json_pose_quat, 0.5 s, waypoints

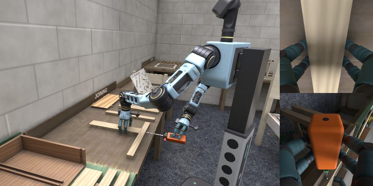R 168 212 793, -10 83 -55, -27 51 82, 34, tips 18 -25 130, 19 25 130, -19 25 130, -19 -25 130. L 448 369 799, 1 0 -100, -45 89 0, 52, tips 18 33 130, 19 -35 131, -19 -35 131, -19 33 131. Base. Camera -303 1081 1376, 64 -71 -31, -73 -68 4
{"right": {"position": [0.168, 0.212, 0.793], "rotation": [0.022, -0.142, 0.869, 0.474], "gripper": 0.034, "thumb": [0.018, -0.025, 0.130], "index": [0.019, 0.025, 0.130], "middle": [-0.019, 0.025, 0.130], "ring": [-0.019, -0.025, 0.130]}, "left": {"position": [0.448, 0.369, 0.799], "rotation": [0.003, -0.234, 0.972, 0.001], "gripper": 0.052, "thumb": [0.018, 0.033, 0.130], "index": [0.019, -0.035, 0.131], "middle": [-0.019, -0.035, 0.131], "ring": [-0.019, 0.033, 0.131]}, "base": [0.000, 0.000, 0.000]}

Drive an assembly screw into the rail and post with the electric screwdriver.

{"right": {"position": [0.172, 0.213, 0.793], "rotation": [0.023, -0.143, 0.868, 0.474], "gripper": 0.020, "thumb": [0.018, 0.013, 0.111], "index": [0.019, -0.029, 0.084], "middle": [-0.019, -0.028, 0.082], "ring": [-0.019, 0.028, 0.086]}, "left": {"position": [0.444, 0.367, 0.800], "rotation": [0.002, -0.234, 0.972, 0.003], "gripper": 0.037, "thumb": [0.018, -0.008, 0.111], "index": [0.019, 0.024, 0.093], "middle": [-0.019, 0.024, 0.093], "ring": [-0.019, -0.024, 0.094]}}
